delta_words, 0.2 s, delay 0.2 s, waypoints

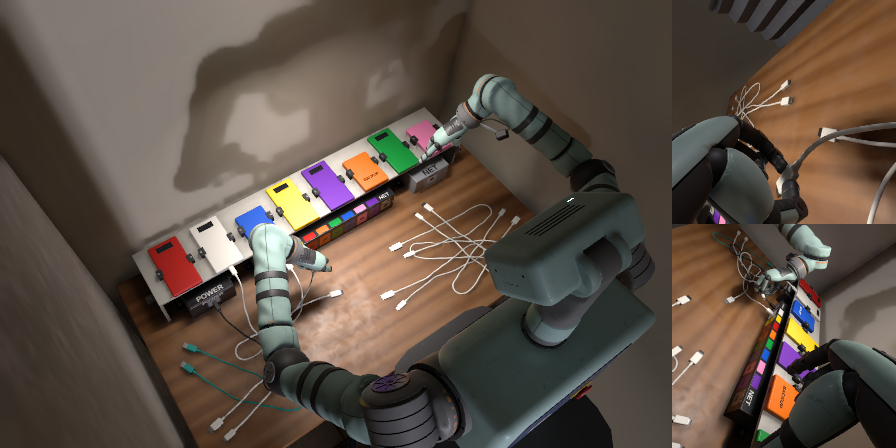R 276 1027 863, -3 100 8, -94 0 -34, 61, tips 13 -11 103, 13 89 104, 5 37 62. L -22 1195 640, 3 96 29, -99 0 12, 3, tips 15 -28 90, 15 -49 91, 6 -38 53. Base. Camera 2074, 2 84 54, 100 -2 0

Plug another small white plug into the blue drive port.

R right 1 down 1 tipaway 0 close 1t500500500i501500500m500500500 L left 50 up 20 away 5 tipaway 1 ccw 31 close 3t501491496i502509495m500500500 B500500500
